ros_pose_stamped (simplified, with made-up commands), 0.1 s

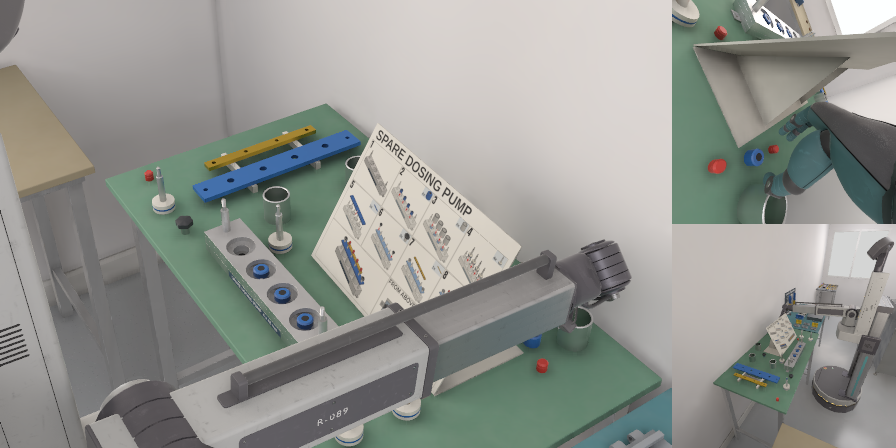R 761 167 90, 30 14 -95, -40 92 1, 59, tips 15 9 122, 24 83 123, 6 83 123, -8 32 78, -18 32 70. Base. Camera -100 -688 1220, 38 68 -63, 87 -49 -1
pose: {position: {x: 0.7610, y: 0.1674, z: 0.0896}, orientation: {x: -0.201, y: 0.966, z: 0.039, w: 0.161}}
gripper: {position: 0.0593}
thumb: {thumb_x: 0.0150, thumb_y: 0.0089, thumb_z: 0.1221}
index: {index_x: 0.0237, index_y: 0.0832, index_z: 0.1232}
middle: {middle_x: 0.0062, middle_y: 0.0832, middle_z: 0.1229}
ring: {ring_x: -0.0084, ring_y: 0.0318, ring_z: 0.0783}
little: {little_x: -0.0182, little_y: 0.0322, little_z: 0.0702}
base: {forward: 0.0000, left: 0.0000, turn_left: 0.000}

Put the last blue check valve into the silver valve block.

pose: {position: {x: 0.7687, y: 0.1741, z: 0.0845}, orientation: {x: -0.186, y: 0.978, z: 0.020, w: 0.091}}
gripper: {position: 0.0557}
thumb: {thumb_x: 0.0150, thumb_y: 0.0126, thumb_z: 0.1220}
index: {index_x: 0.0237, index_y: 0.0829, index_z: 0.1232}
middle: {middle_x: 0.0062, middle_y: 0.0817, middle_z: 0.1229}
ring: {ring_x: -0.0084, ring_y: 0.0317, ring_z: 0.0782}
little: {little_x: -0.0180, little_y: 0.0323, little_z: 0.0705}
base: {forward: 0.0001, left: -0.0002, turn_left: 0.000}
